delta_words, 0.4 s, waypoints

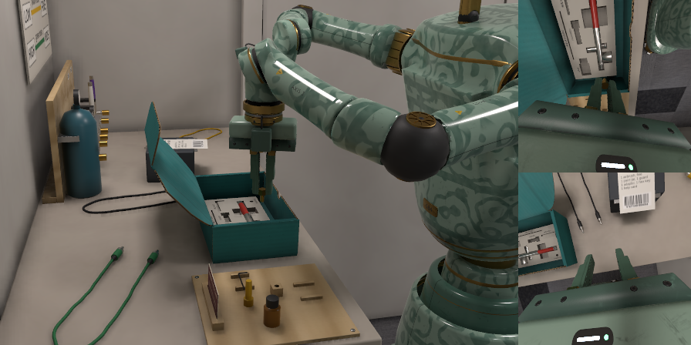R -12 338 1244, -41 91 -10, -23 1 97, 40. L 13 366 929, 1 100 -1, 99 -1 -10, 12. Base. Camera 483, 1 34 94, 100 -2 0

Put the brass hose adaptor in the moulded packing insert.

R right 0 tipaway 0 L left 18 down 14 away 137 ccw 7 close 11 B500500500
